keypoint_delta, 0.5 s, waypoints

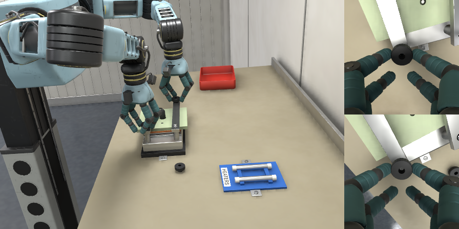R -126 431 860, 0 100 0, 88 0 -48, 23, tips 19 -19 131, 19 20 131, -19 14 129, -19 -13 129. L -22 431 1067, 0 100 0, -95 0 31, 24, tips 18 20 131, 19 -20 131, -19 -17 130, -19 16 130. Base. Camera 530, -4 42 91, 100 9 0

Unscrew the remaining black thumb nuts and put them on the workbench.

R524500504520499458478499541t500517493i500474489m500482493r500519491 L479500492527499463471499537t500482493i500526489m500521492r500480491 B500500500
